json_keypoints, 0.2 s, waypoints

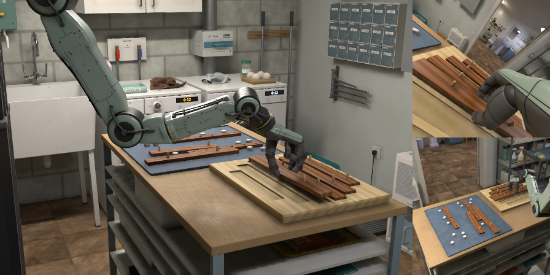R 710 -144 55, 9 -3 -100, 99 11 8, 35, tips 19 29 149, 31 82 150, 8 83 149, -13 51 67. Base. Camera 27 -1492 568, 30 92 -27, 95 -31 0
{"arm": {"points": [700.1, -140.2, 174.8, 683.3, -146.4, 53.0, 737.5, -140.7, 57.5], "thumb": [19.5, 28.8, 148.6], "index": [30.9, 82.5, 150.1], "middle": [7.8, 82.9, 149.4], "ring": [-13.5, 51.3, 67.2]}, "base": [0.0, 0.0, 0.000]}

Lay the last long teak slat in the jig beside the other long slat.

{"arm": {"points": [697.4, -138.3, 170.6, 688.0, -143.9, 49.4, 727.9, -139.6, 52.8], "thumb": [20.6, 47.2, 144.1], "index": [30.0, 73.3, 148.1], "middle": [7.3, 75.9, 147.5], "ring": [-13.4, 51.4, 67.1]}}
